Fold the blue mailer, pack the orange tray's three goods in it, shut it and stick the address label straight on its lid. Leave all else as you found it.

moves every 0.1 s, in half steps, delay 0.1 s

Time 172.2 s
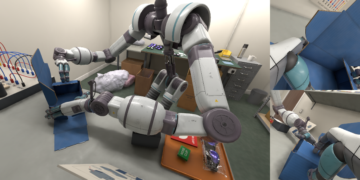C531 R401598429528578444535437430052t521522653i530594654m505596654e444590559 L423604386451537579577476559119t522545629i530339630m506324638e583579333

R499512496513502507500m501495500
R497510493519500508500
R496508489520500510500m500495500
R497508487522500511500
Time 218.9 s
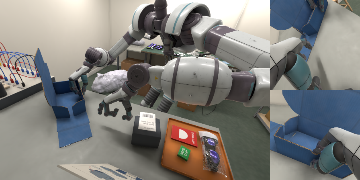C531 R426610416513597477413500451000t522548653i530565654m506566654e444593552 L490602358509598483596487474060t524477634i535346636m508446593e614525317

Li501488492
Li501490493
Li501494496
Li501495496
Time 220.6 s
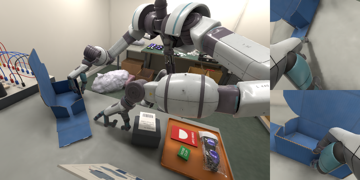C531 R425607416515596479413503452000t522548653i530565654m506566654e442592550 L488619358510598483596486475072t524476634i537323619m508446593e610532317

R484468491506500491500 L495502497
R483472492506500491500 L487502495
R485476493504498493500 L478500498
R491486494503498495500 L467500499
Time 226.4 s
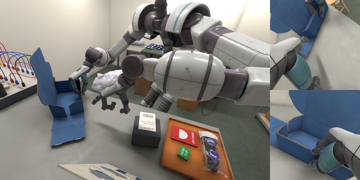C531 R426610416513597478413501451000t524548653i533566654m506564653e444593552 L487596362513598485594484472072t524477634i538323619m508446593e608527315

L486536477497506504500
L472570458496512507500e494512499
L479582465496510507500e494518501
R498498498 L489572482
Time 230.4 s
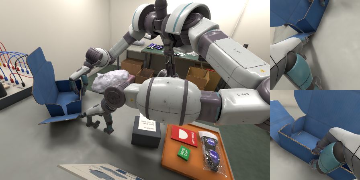C531 R426611416512596477412499452000t524548653i533566655m506563652e445594552 L469616353503599484592490461073t524477634i540321618m508446593e597539315

R500524500 L481498484500516502500i498496494
Rt501529488 L480500488i496495494e486496497
R500524500502498498500 L481498492i493495494
L481494494502502500500i492496494
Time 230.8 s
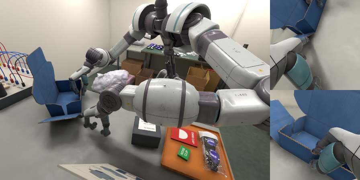C531 R426611416512596476412499452000t525548653i533566655m506563652e445594552 L466616350502599483588491453073t524477634i539320617m508446593e595539315

L482494496504504501500i493496494
L480490498506504501500i497496494
L480488498506506501500i504496494
L480486500506508501500i511497495
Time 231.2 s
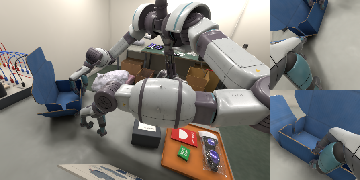C531 R426611416512596476412499452000t525548653i533566655m506563652e445594553 L463615350501599486586492450075t524477634i532317612m508446593e592539315

L477486501506508501500i512499498
L475486503506508501500i511502502
L481490502504508501500i508505506
L489496502i502505506
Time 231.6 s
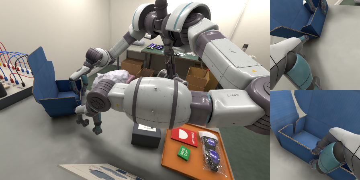C531 R426611416512596476412499452000t525548653i533566655m506563652e445594553 L459612351500599490583494445074t524477634i544318613m508446593e588540314

Li495505506
L498502500502500500500i488503504
Li488504504
Li488501501
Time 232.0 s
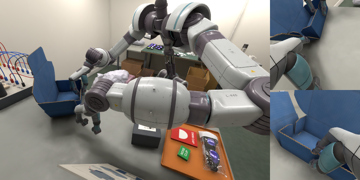C531 R426611416512596476412499452000t525548653i533566655m506563652e445594553 L458611351499600490583495444071t524477634i537325622m508446593e587540314

Li493499498
Li500495494
Li510493491
Li512492490
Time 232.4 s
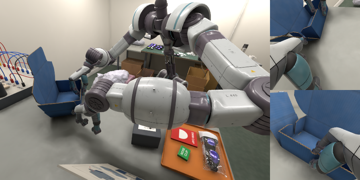C531 R426611416512596476412499452000t525548653i533566655m506563652e445594553 L458611351499600491583495444071t524477634i530324620m508446593e587540314

Li512495493
Li512500500
Li509505506
Li504505507
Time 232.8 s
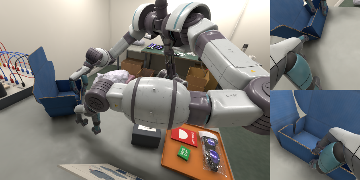C531 R426611416512596476412499452000t525548653i533566655m506563652e445594553 L458611351500600491583495444074t524477634i544319615m508446593e587540314

Li495507510
Li487506508
Li488500500
L494500499500502500500i489495494
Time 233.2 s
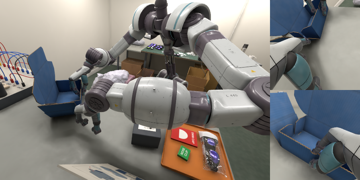C531 R426611416512596476412499452000t525548653i533566655m506563652e445594553 L458611351499600491583495444069t524477634i537328626m508446593e588540314

L481494502504508499500i492495494
L470490506506512499500i499495494
L467490512508514500500i508496495
L472494517508514500500i512496495
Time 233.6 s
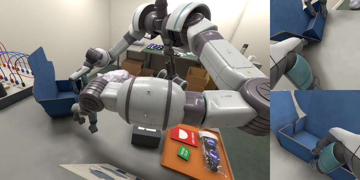C531 R426611416512596476412499452000t525548653i533566655m506563652e445594553 L454609353499600494578497438071t524477634i530324622m508446593e582542314

L476496520508514500500i512496495
L480500520506512499500i512497495
L481500521504508499500i511497494
L487502522i509497494
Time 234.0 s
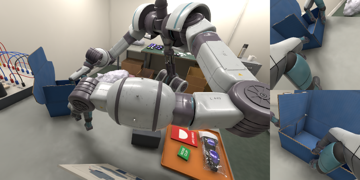C531 R426611416512596476412499452000t525548653i533566655m506563652e445594553 L450608356499600499574500433071t524477634i539324621m508446593e578544315

L492504521i507494492
L498506512i506491489
L507506495494500499500i504491490
L519508479490494498500i504491489
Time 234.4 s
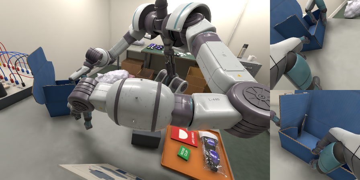C531 R426611416512596476412499452000t525548653i533566655m506563652e445594553 L450609357498600501574502433070t524477634i539325622m508446593e577545315

L527512469484486499500i501491489e534476493
L534520464482480498500i497495494
L536524473484478499500i493501502
R502522500 L542520486486478497500i491507510
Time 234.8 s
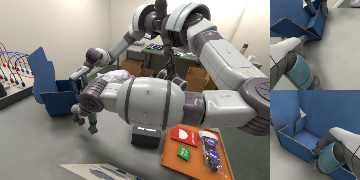C531 R426611416512596476412499452000t525548653i533566655m506563652e445594553 L457612350500599489583494445075t524477634i538316611m508446593e586540314

R502518500 L560504504489482496500i493506508
R502514500 L573482513491486494500i500501502
R502508498 L568462516493490494500i504498497
R502504498 L551448510497494493500i507496495
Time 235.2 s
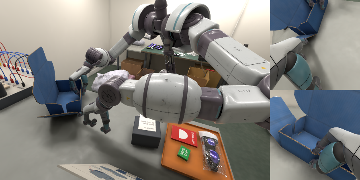C531 R426611417512596477412499452000t525548653i533566655m506563652e445594552 L469610351504598483588488455072t524477634i533322619m508446593e595536314

R500500498 L528428504500500492500i504500499
R500498498 L511424498502504490500i502502503
L502452498i500502503
L498486498i499502502
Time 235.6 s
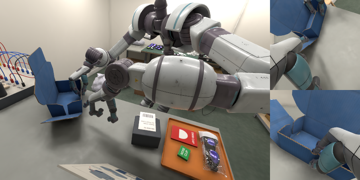C531 R426610416512597477412500452000t525548653i533566655m506563653e445594552 L475596351509598482588484455073t524477634i538321618m508446593e600530314

R500500500 Li500499499
Li500499499
Li500501500
Li500500499
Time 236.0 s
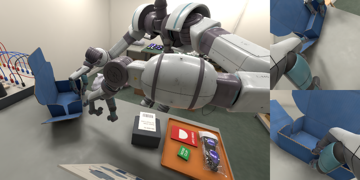C531 R426610416513597478413500452000t525548653i533566655m506563653e445594552 L475596351510598482588483455073t524477634i538321618m508446593e600529314

Li500500499
Li500499500
Li500501502
hold
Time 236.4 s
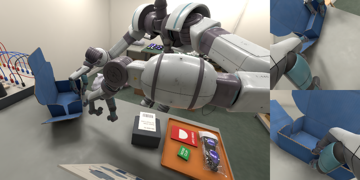C531 R426610416513597478413500452000t525548653i533566655m506563653e445594552 L475596351510598482588483455072t524477634i538322619m508446593e600529314

Li500501501
hold
R500500500500498500500 L508480489507500504500
R500500500500496500500 L519450475516498509500
R500500500500494500500m500492496 L526430464522496515500
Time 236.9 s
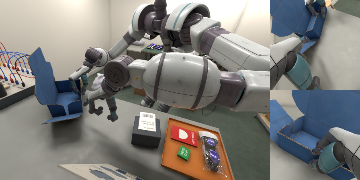C531 R426610416513597478413500451000t525548653i533566655m506563653e445594552 L476593350508599486588486454072t524477634i538323620m508446593e601528314

R500500500500490500500 L528428463523496515500
R498500500498488500500 L518448471518498512500
R496502499498488500500 L505478485
R496504499500490500500
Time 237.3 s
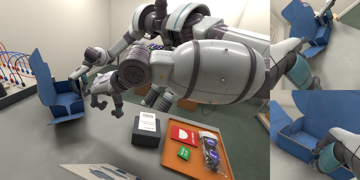C531 R426610416514597478417500445000t524548653i533566655m505563653e443592553 L481580344499600499589501455072t524477634i538323620m508446593e614518316

R496502499500494500500
R500500500500496498500 L500500500
hold
hold
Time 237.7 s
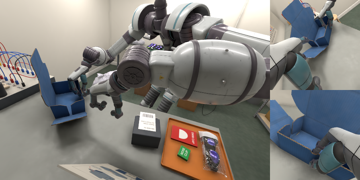C531 R426610416515597480419500441000t524548653i533566654m505563653e442591554 L480580344499600500589501455072t524477634i538323620m508446593e615518316

hold
Lt498500500
Lt499500501i499503504m500500502
Lt498506510i497515515m499497518
Lt501520518i495526523m498483543
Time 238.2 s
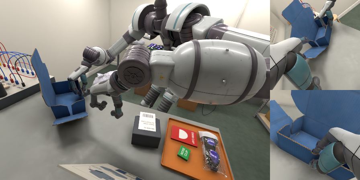C531 R426610416515597479419500441000t524548653i533566654m505563653e442591554 L480580344499600500589501455071t523477635i537324622m508446594e615518316

Lt500530516i494536526m498445556
Lt500526508i495533519m498429541
Lt500514502i497522511m499442517
Lt499507500i499511505m500475503
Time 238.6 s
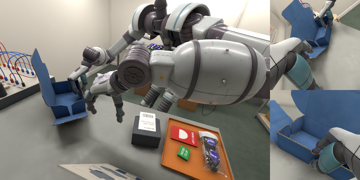C531 R426610416515597480419500441000t524548653i533566654m505563653e442591554 L480580344499600500589501455111t522507653i530364651m506387655e615518316

Lt499505499m500491499
Lt499504499m500497500
Lt500503499
hold
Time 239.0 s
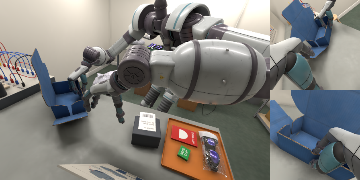C531 R426610416515597480419500441000t524548653i533566654m505563653e442591554 L480580344499600500589501455119t522513652i530373654m506370655e615518316

Lt500496501i500501500
L484504497505500503500t500492501i500503500m500504500
L459508492513502507500t500489501i500506500m500508500e471516492
L443510488516502509500t500489501i500506499m500510500
Ri496482492m502491496 L437510487516502509500t499489500i500505499m500511500
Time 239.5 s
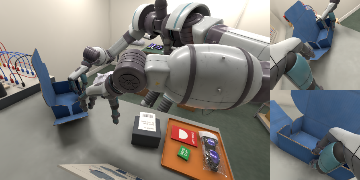C531 R426610416515597479419500441000t524548653i533566654m505563653e443591554 L473581343495600507589508454103t522502653i530381656m506377655e610521315

L441512490516502509500t499489500i500506499m500511500
L443510490516502511500t500489500i500508500m500511500
L461508492513502509500t500489500i500510500m500511500
L482504496t500489500i500510500m500511500
